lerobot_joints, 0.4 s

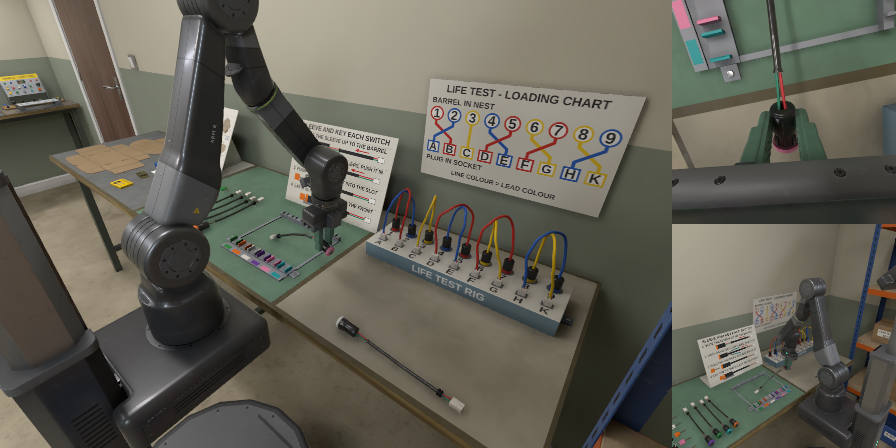R joints 3 32 110 11 38 -95, 420 -57 92, 1 12 -99, 99 -12 0, 22. Torso joints 466. Base. Camera -143 -591 605, 65 57 -51, 65 -76 -2
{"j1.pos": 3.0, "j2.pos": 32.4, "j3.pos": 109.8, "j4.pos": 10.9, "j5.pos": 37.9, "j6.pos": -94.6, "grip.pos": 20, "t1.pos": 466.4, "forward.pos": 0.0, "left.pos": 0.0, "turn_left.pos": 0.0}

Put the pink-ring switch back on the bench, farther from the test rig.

{"j1.pos": 17.3, "j2.pos": 24.7, "j3.pos": 108.6, "j4.pos": 36.1, "j5.pos": 47.7, "j6.pos": -105.1, "grip.pos": 0, "t1.pos": 466.4, "forward.pos": 0.0, "left.pos": -0.2, "turn_left.pos": 0.0}
